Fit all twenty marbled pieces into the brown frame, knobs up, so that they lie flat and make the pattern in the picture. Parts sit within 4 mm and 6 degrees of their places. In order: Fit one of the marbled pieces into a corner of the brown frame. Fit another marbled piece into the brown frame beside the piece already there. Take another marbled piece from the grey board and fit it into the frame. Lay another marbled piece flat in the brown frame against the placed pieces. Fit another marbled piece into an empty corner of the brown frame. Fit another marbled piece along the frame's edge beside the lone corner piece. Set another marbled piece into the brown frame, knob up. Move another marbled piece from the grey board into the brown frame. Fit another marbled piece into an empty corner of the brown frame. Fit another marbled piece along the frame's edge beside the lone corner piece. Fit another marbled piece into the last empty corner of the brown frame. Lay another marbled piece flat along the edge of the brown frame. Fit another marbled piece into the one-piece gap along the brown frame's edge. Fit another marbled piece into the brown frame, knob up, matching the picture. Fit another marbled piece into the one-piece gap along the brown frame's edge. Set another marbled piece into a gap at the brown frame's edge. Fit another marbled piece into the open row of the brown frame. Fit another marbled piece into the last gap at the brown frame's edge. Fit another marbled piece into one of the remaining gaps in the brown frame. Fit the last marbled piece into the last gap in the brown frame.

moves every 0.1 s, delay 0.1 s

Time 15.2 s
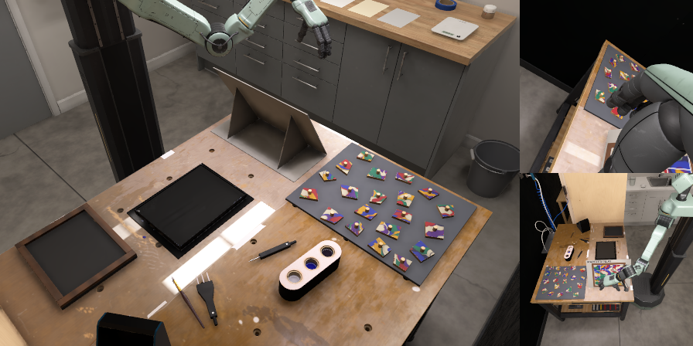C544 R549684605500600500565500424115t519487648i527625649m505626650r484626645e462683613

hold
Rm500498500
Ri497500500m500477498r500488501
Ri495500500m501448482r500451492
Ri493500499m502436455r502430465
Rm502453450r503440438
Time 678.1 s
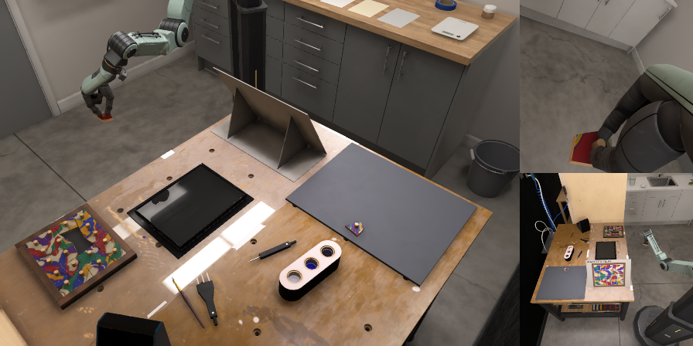C544 R361724552500600500403500475001t519540648i522569650m508552587r487549577e410693640

B565504566
B565505566
B564505565
B563504562
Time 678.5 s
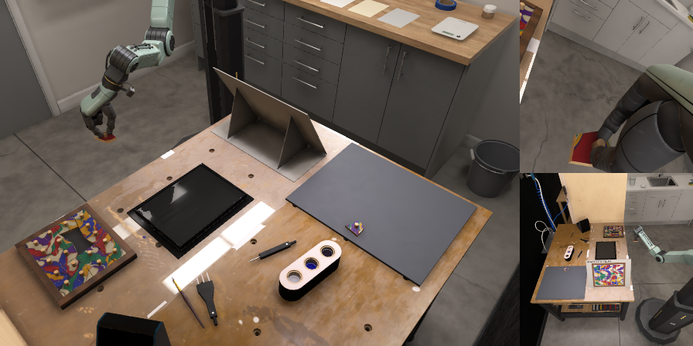C544 R372724522500600500411500455001t519540648i522569650m508552587r487549577e402693619

B562504560
R500500500 B561504561
B559504559
B557504556
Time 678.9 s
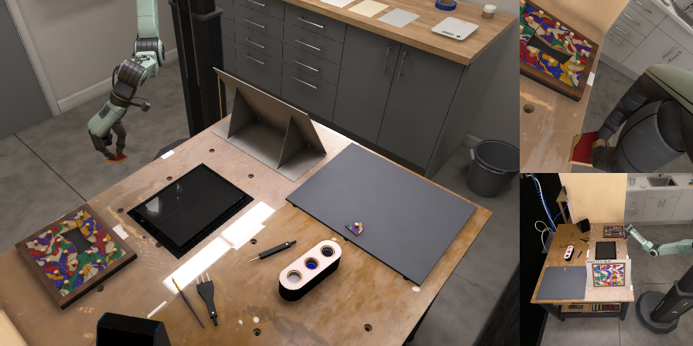C544 R387724498500600500421500439001t519540648i522569650m508552587r487549577e398693599

B555504554
B553503551
B550503548
B547503546
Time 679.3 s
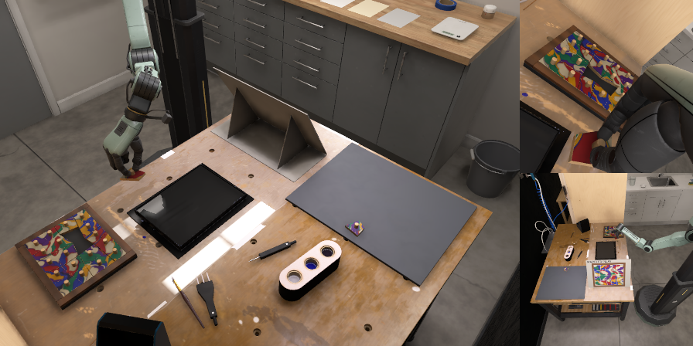C544 R405724479500600500433500426001t519540648i522569650m508552587r487549577e398693580

B544503542
B541502538
B538502534
R499499500 B535501531
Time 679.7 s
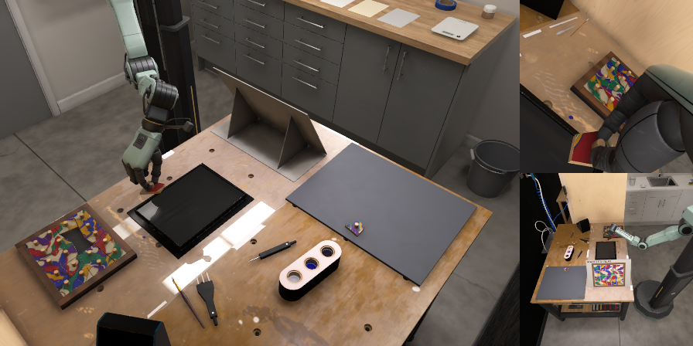C544 R422724466500600500444500417001t519540648i522569650m508552587r487549577e400693566

B531501527
B527501524
R500500501 B523501520
B520501515
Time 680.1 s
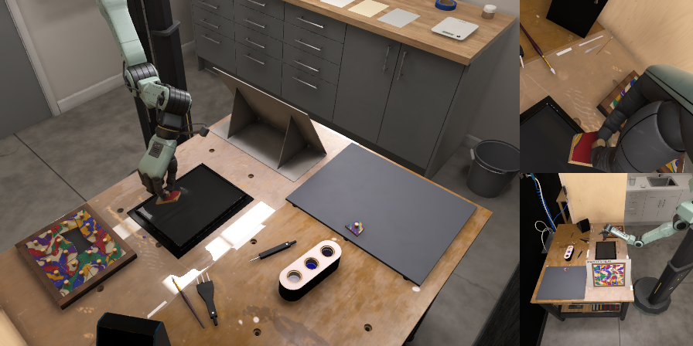C544 R434724459500600500453500412001t519540648i522569650m508552587r487549577e402693557

R499499501 B516500512
R499499500 B511500509
B507500507
hold
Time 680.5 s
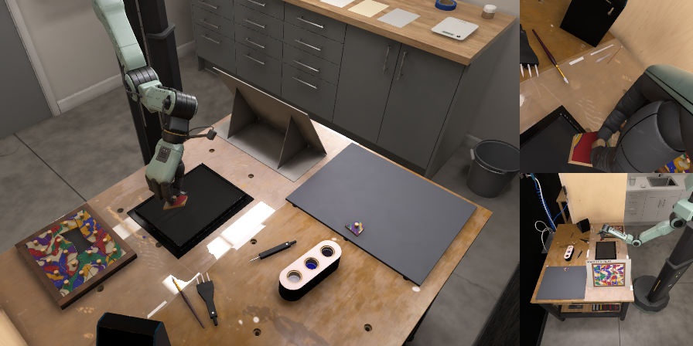C544 R438724455500600500456500410001t519540648i522569650m508552587r487549577e403693553

R500499501
hold
hold
hold
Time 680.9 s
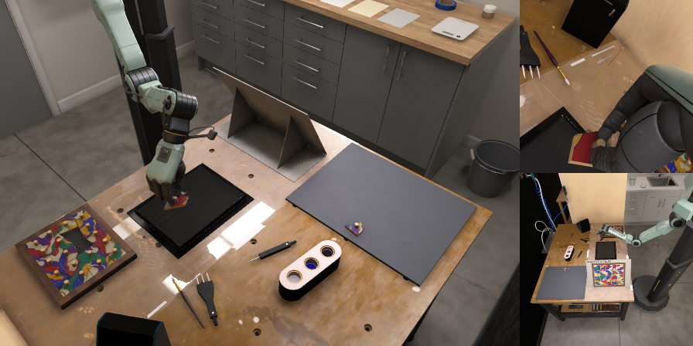C544 R438724455500600500456500410001t519540648i522569650m508552587r487549577e403693553

hold
hold
hold
hold
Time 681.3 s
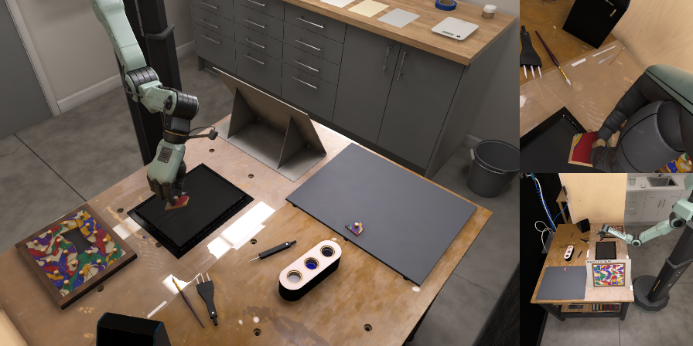C544 R439724455500600500456500410001t519540648i522569650m508552587r487549577e403693553

hold
R488501495500504500500
R474502491500508500500
R459504487500512500500
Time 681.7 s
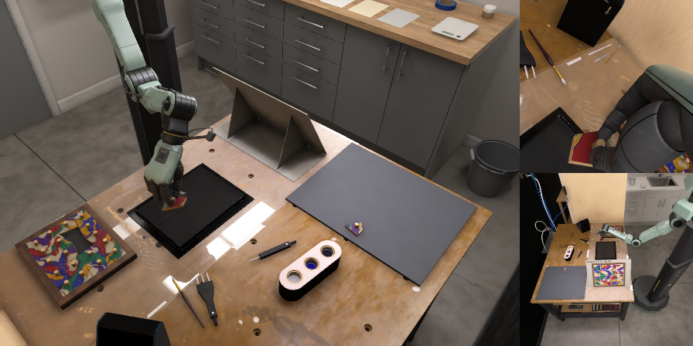C544 R434725453500600500451500413001t519540648i522569650m508552587r487549577e401693552

R448505484500516500500
R443506484500517500500
R443506487500517500500
R443507490500518501500
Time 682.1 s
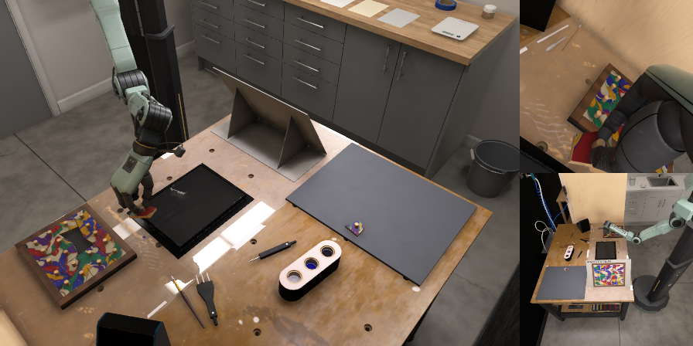C544 R409727446501600500430501428001t519540648i522569650m508552587r487549577e393693547

R442508491500518501500
R442509493500517501500
R442510496500517501500
R442513499500518501500
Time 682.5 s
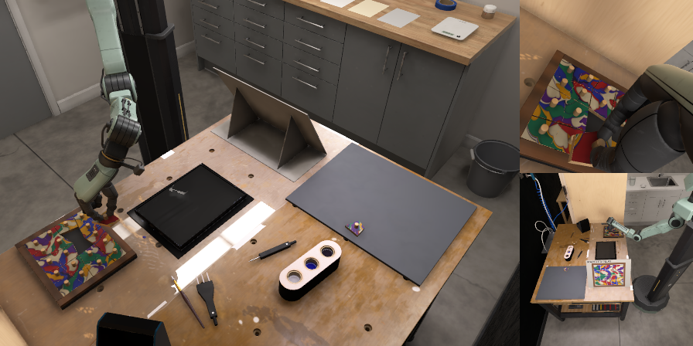C544 R383731443500600500413500450001t519540648i522569650m508552587r487549577e384692543

R445515500500517501500
R453519501499514501500
R464522502499511500500
R480523503500506500500
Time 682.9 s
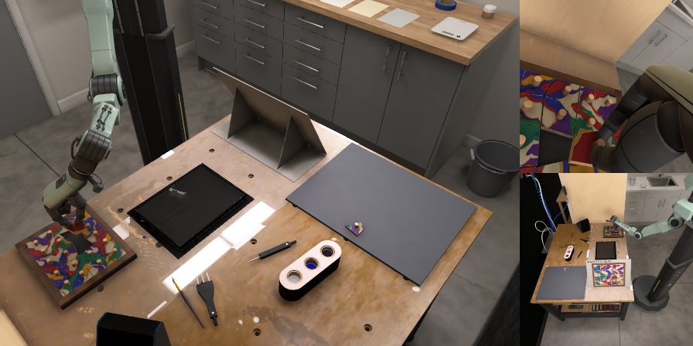C544 R362740444501600500404500471001t519540648i522569650m508552587r487549577e375692541

R494520501500502501500
R501513500
hold
hold
